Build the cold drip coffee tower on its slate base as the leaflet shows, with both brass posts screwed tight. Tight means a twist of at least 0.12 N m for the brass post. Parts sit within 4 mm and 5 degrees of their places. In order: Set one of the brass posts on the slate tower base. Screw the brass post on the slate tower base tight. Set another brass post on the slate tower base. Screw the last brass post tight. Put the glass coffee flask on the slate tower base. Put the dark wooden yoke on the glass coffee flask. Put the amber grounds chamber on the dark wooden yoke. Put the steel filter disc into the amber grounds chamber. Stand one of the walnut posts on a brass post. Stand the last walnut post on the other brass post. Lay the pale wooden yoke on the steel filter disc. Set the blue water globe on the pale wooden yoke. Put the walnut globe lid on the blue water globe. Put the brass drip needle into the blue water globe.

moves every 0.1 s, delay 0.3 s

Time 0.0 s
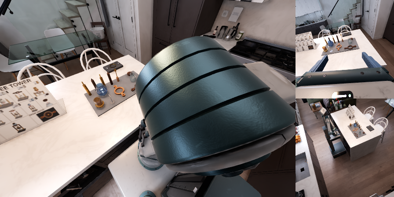C550 R543581338436535568575513564110e509521265 E459550

hold
R500497500e500497500
R500490500e500490500
R500482500e500482500
R500476500e500478499
R500475500e499477498
R500479500e500478501
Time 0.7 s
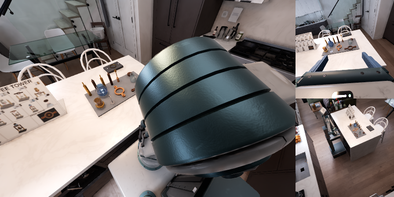C550 R543581338436535568575513564110e509521265 E459550

R500486500e501482503
hold
hold
hold
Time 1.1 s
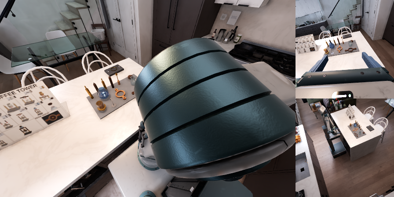C550 R543580338436535568575513564110e509522265 E459550

hold
hold
R490502503499495499500
R479505505497490497495
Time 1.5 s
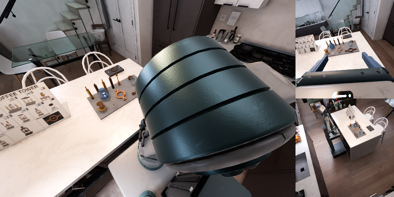C550 R543581338436535568575513564110e509521266 E459550

R466509509496484495500
R458511510496480493496
R454512512496478492500
R453512512496477492496
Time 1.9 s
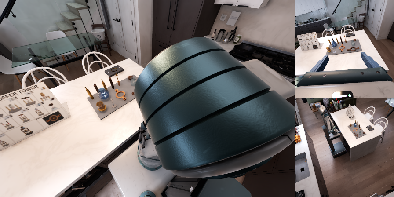C550 R537582339431539561569513571105e509521265 E459550

R453512512496477492500
R454512512497477491497
R455512511498477491500
R455512511499477491496
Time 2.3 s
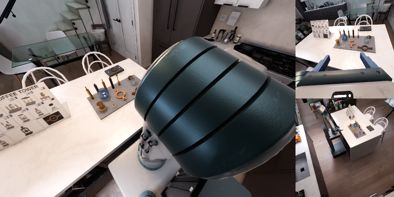C550 R518587344420550534544512589098e510521266 E459550

R455512512500477491500
R456511513501478491497
R457511513501478491500
R457512513502477491496
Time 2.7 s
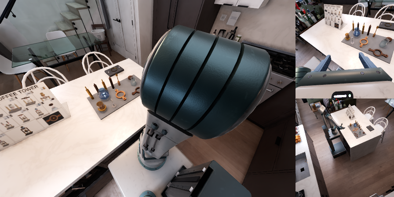C550 R499593349421561505514510598091e510520273 E459550

R457512514503477492500
R457512514503477492497
R457511513504478492500
R457511514505478492496
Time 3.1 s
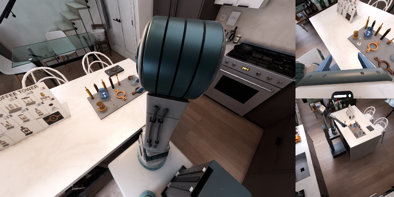C550 R481598354432571481482509598084e508519284 E459550

R458511515506478493500
R458512515506477493497
R458512516506477493500
R458511516507477494496
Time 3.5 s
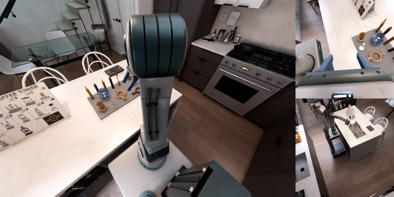C550 R463602360450579466452507587077e501520297 E459550

R458511516508478495500
R458511516508478495497
R457511517508477496500
R457511518509477497497
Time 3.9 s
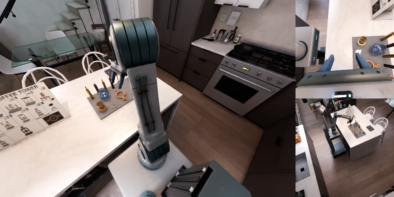C550 R446607366470587460426506567070e491524310 E459550

R457511518509477497500
R457511518509477498496
R456512519509477499500
R456511519510478499497
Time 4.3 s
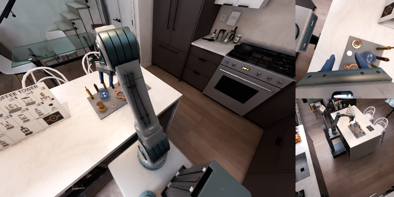C550 R428612374488592463408504540064e479531320 E459550

R456510518510478500500
R456510518510477501496
R455511519509477502500
R455511520509477503496
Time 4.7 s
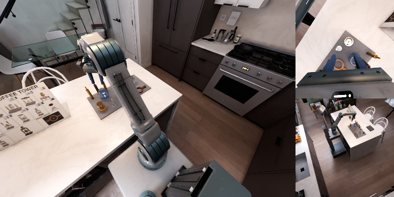C550 R412616381500596472401503512057e465541328 E459550

R454511519509477503500
R456510518509477504497
R460511516508478504500
R467511514507480504500
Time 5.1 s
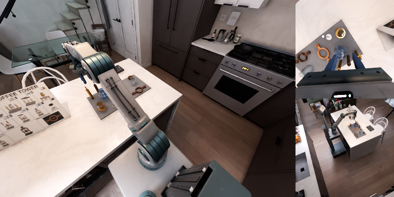C550 R391621390504599487403501475049e453554334 E459550

R475513511505486503500
R483514507
R491512504501499501500
R497507502
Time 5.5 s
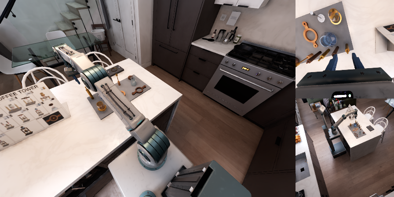C550 R376626396501600499415500448046e442569338 E459550

R500503501
hold
hold
R500500500
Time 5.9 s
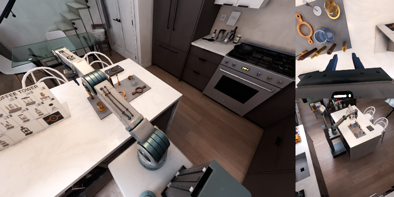C550 R372630397500600500416500445046e439576340 E459550

hold
hold
R501512498
R502525497
R502532497
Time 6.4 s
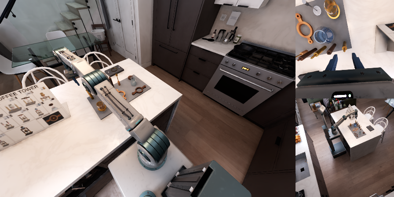C550 R372631397500600500416500446046e439576340 E459550

R500533498
R500534499
R500534500
R500532501
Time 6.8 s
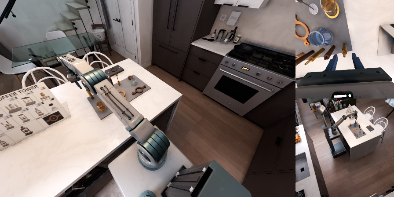C550 R373641396500600500416500446046e439574339 E459550

R501528500
R501517500
hold
hold
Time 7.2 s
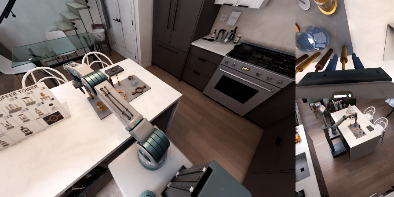C550 R373655396500600500416500446046e438577340 E459550

R500499500500499500460
R500500500500499500460
R500500500500500500460
hold
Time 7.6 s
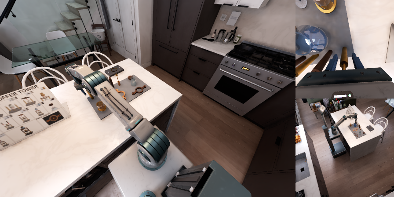C550 R373657396500600500416500446046e438578340 E459550

hold
hold
R500488500
R500475499500499500500
R504464499500493500500
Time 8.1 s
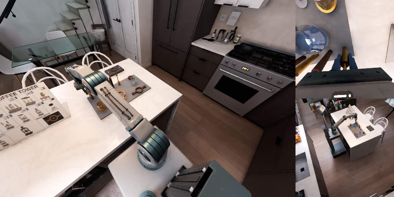C550 R373657396500600500416500445021e438578340 E459550

R509462497500486500500
R515461496500475500500
R520460495500465500500
R526461493500460500500
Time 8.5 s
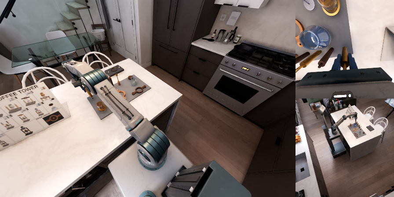C550 R374648396500600500420500440021e439575339 E459550

R529464492500460499500
R532471490499460499500
R535478490499460499500
R537485490500459499500
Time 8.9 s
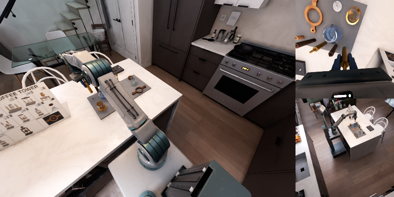C550 R381634394500600500452500412021e448561337 E459550

R538490490500459499500
R539494488500459499500
R542497488499460499500
R543498488499460499500
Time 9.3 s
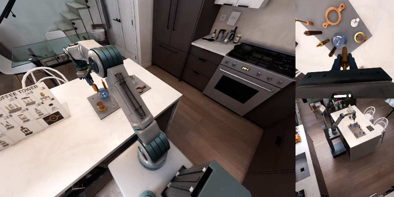C550 R395624390500600500508500400021e461547334 E459550

R542498488499459500500
R541498488500460500500
R541499488500461499500
R542499488500463499500
